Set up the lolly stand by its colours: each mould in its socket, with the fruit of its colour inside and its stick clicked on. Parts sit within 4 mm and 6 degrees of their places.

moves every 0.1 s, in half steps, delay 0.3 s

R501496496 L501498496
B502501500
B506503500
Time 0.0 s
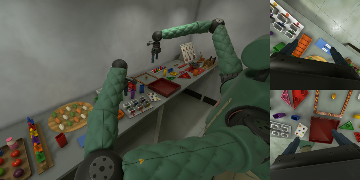C533 R552603540500600500543500590110e678525543 L484620405500600500457500410110e488581280

B511507500
R499498498 B516510500
B521513500
B525516500
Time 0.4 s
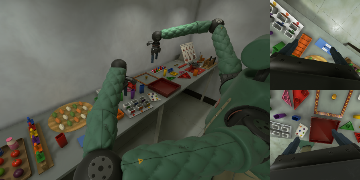C533 R550602540500600500543500590110e675524542 L482619404500600500457500410110e485581279

L502496499 B530518500
B532519500
B533520500
B534521500
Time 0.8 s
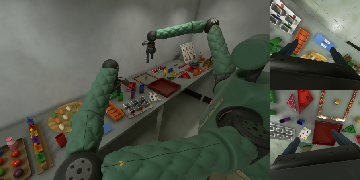C533 R537602539500600500543500590110e662524541 L468620403500600500457500410110e473581278

B533520500
B533520500
B530518500
B527516500
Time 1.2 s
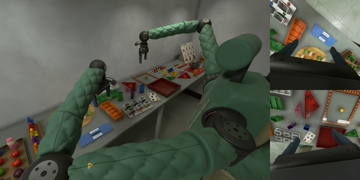C533 R520602537500600500543500590110e646525539 L452620402500600500457500410110e456581276

B524515500
B519512500
B514508500
B508505500
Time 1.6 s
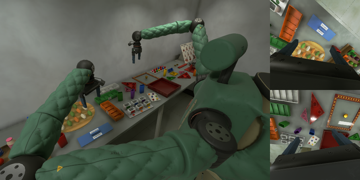C533 R506603536500600500543500590110e632525538 L437620400500600500457500410110e442581275

hold
hold
hold
hold
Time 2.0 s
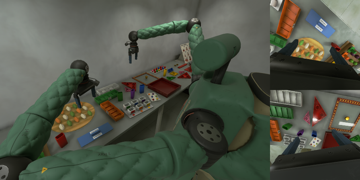C533 R501602535500600500543500590110e628525537 L433620400500600500457500410110e437581274

hold
hold
hold
hold
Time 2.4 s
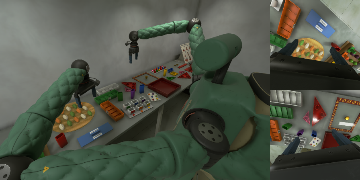C533 R502602535500600500543500590110e627525537 L433620400500600500457500410110e437581275

R503496497
B501506500
B503519500
B506533499
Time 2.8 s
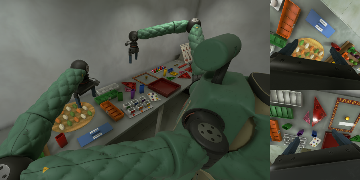C533 R502602535500600500543500590110e627525537 L433620400500600500457500410110e437581275

B508545499
B509550499
L501498496 B508548499
B507539500
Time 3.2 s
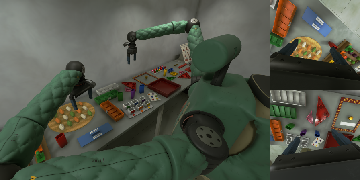C533 R494603525500600500543500590110e619524526 L426620390500600500457500410110e430581263

B505525500
hold
hold
hold
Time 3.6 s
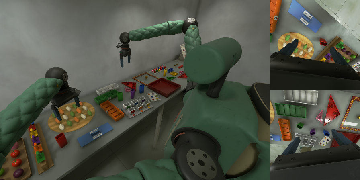C533 R484602510501600500544499590110e611525513 L415620375500600500456501410110e419581251

hold
hold
hold
hold
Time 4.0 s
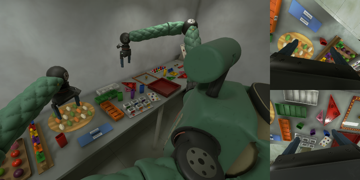C533 R485603512500600499544501590110e610525513 L416619376500600499456499410110e419581251

hold
hold
hold
B498500500
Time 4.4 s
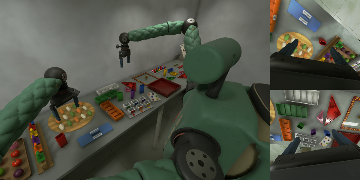C533 R484602511500600500544500590110e610525513 L415620375500600500456500410110e419581251

B488498500
B473495500
B462493500
B461492499
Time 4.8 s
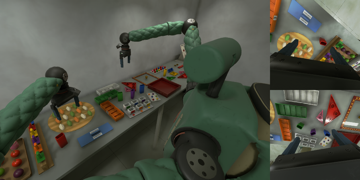C533 R485603511500600500544500590110e610525513 L416620376500600500456500410110e419581251

B467493499
B481496500
hold
hold
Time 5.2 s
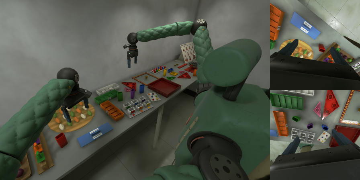C533 R504601506499600500544500590110e628525508 L435618371499600500456500410110e436580246

hold
hold
hold
hold
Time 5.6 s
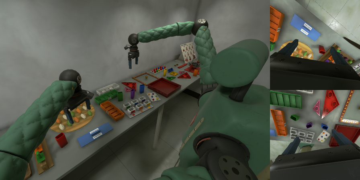C533 R501604507501600500544500590110e628524508 L432621371501600499456500410110e437581246

hold
hold
hold
L481514494500486500460
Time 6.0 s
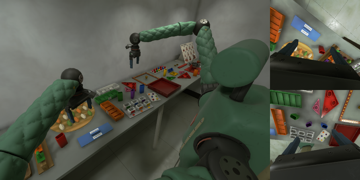C533 R504602506500600500544500590110e629525508 L435619371500600500456500410110e438581246

L465528490500470500460
L456538488500454500460
L449542488500440502460
L447546490500434502461
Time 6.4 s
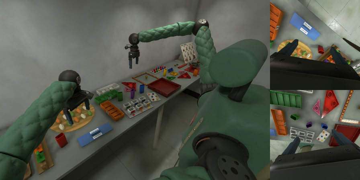C533 R503603506500600500544500590110e629525508 L430623370500600500466500406107e438582245

L449544490502434500500e498520501
L451542489502436500500e498518501
L451540489500436502500e496518507
L451540489500436502500e495518511
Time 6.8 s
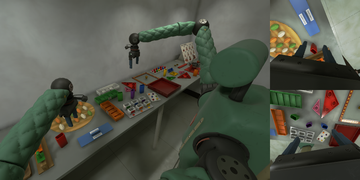C533 R503603506500600500544500590110e629525508 L419633369500600500512499401046e438586244

L449542488502434500500e495524511
L451540489502436500500e495520511
L451540489500440502500
L455536490500452502500
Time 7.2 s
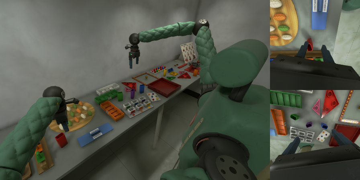C533 R503602506500600500544500590110e629525508 L408643367500600500558500419046e437590244

L463530489500470500500
L479516493502486500500
hold
L502498499
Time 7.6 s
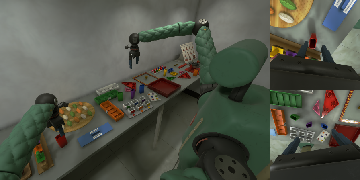C533 R503603506500600500544500590110e629525508 L398651365500600499583499444046e437593245

hold
L500498498
hold
hold
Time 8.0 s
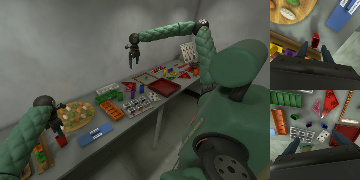C533 R503602506500600500544500590110e629525508 L397652365500600500584500446046e437594244

L503496497
hold
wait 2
L500522498
L502546499
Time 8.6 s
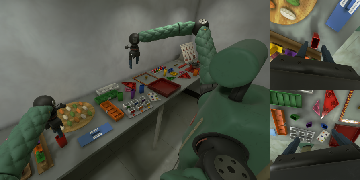C533 R503602506500600500544500590110e629525508 L397652365500600500584500446046e437594244

L502548499
L500532498
L501516496
hold
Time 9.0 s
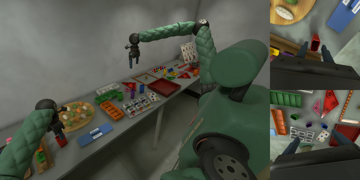C533 R503603506500600500544500590110e629525508 L397660365500600500584500446046e437597245

hold
hold
hold
hold
